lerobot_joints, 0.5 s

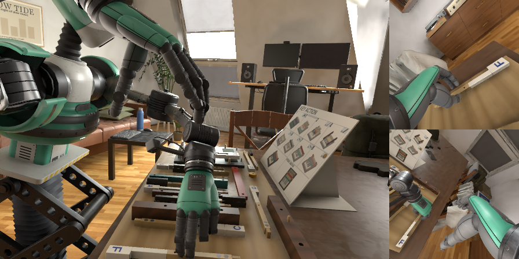R joints 121 98 -71 123 -88 88 -154, 418 -384 304, 1 0 -100, 100 -1 1, 96, tips 15 -12 123, 21 106 124, 4 106 125, -13 107 122, -28 104 102. L joints 91 -17 -89 53 94 -49 -26, 466 -306 42, 1 -6 -100, -1 100 -6, 19, tips 15 -30 125, 24 -64 125, 6 -64 125, -10 -40 66, -21 -39 60. Torso joints 164. Base. Camera 486 -734 352, -4 98 -20, 100 5 5
{"right_j1.pos": 121.2, "right_j2.pos": 98.0, "right_j3.pos": -71.1, "right_j4.pos": 123.3, "right_j5.pos": -88.2, "right_j6.pos": 88.0, "right_j7.pos": -153.8, "right_grip.pos": 100, "right_thumb_x.pos": 15.0, "right_thumb_y.pos": -12.0, "right_thumb_z.pos": 123.1, "right_index_x.pos": 21.1, "right_index_y.pos": 105.7, "right_index_z.pos": 124.2, "right_middle_x.pos": 4.0, "right_middle_y.pos": 106.3, "right_middle_z.pos": 125.3, "right_ring_x.pos": -12.5, "right_ring_y.pos": 106.7, "right_ring_z.pos": 121.6, "right_little_x.pos": -28.1, "right_little_y.pos": 104.4, "right_little_z.pos": 102.2, "left_j1.pos": 91.0, "left_j2.pos": -16.9, "left_j3.pos": -88.8, "left_j4.pos": 53.1, "left_j5.pos": 93.8, "left_j6.pos": -49.0, "left_j7.pos": -26.0, "left_grip.pos": 20, "left_thumb_x.pos": 14.7, "left_thumb_y.pos": -29.5, "left_thumb_z.pos": 124.9, "left_index_x.pos": 23.8, "left_index_y.pos": -63.9, "left_index_z.pos": 125.4, "left_middle_x.pos": 6.3, "left_middle_y.pos": -64.1, "left_middle_z.pos": 125.5, "left_ring_x.pos": -9.6, "left_ring_y.pos": -40.4, "left_ring_z.pos": 65.6, "left_little_x.pos": -20.9, "left_little_y.pos": -38.9, "left_little_z.pos": 59.8, "t1.pos": 164.0, "forward.pos": 0.0, "left.pos": 0.0, "turn_left.pos": 0.0}

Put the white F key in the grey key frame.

{"right_j1.pos": 121.2, "right_j2.pos": 98.0, "right_j3.pos": -71.1, "right_j4.pos": 123.3, "right_j5.pos": -88.2, "right_j6.pos": 88.0, "right_j7.pos": -153.8, "right_grip.pos": 100, "right_thumb_x.pos": 14.9, "right_thumb_y.pos": -12.0, "right_thumb_z.pos": 123.1, "right_index_x.pos": 21.1, "right_index_y.pos": 105.6, "right_index_z.pos": 124.3, "right_middle_x.pos": 3.9, "right_middle_y.pos": 106.3, "right_middle_z.pos": 125.3, "right_ring_x.pos": -12.6, "right_ring_y.pos": 106.7, "right_ring_z.pos": 121.6, "right_little_x.pos": -28.2, "right_little_y.pos": 104.3, "right_little_z.pos": 102.2, "left_j1.pos": 89.4, "left_j2.pos": -17.1, "left_j3.pos": -89.3, "left_j4.pos": 52.3, "left_j5.pos": 93.2, "left_j6.pos": -48.0, "left_j7.pos": -26.9, "left_grip.pos": 20, "left_thumb_x.pos": 14.9, "left_thumb_y.pos": -29.6, "left_thumb_z.pos": 124.9, "left_index_x.pos": 23.8, "left_index_y.pos": -64.0, "left_index_z.pos": 125.4, "left_middle_x.pos": 6.3, "left_middle_y.pos": -64.2, "left_middle_z.pos": 125.5, "left_ring_x.pos": -9.7, "left_ring_y.pos": -40.7, "left_ring_z.pos": 65.1, "left_little_x.pos": -20.7, "left_little_y.pos": -38.9, "left_little_z.pos": 59.8, "t1.pos": 164.0, "forward.pos": 0.0, "left.pos": 0.0, "turn_left.pos": 0.0}
